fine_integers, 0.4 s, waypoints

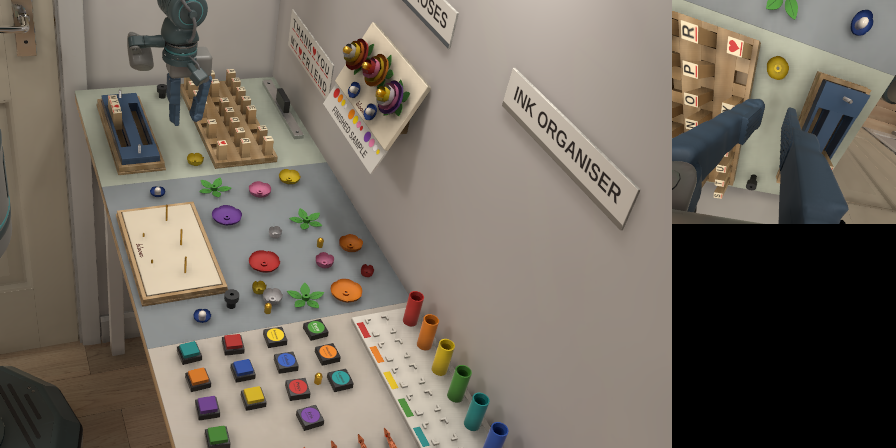R 529 -32 933, -1 1 -100, -96 27 1, 26. Base. Camera -222 -1349 1886, 54 57 -62, 79 -60 13
52858,-3231,93301,18905,-25042,-189,2578,0,0,0

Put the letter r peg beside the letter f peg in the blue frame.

61952,-13320,92450,18792,-25148,17,2579,15,0,-3
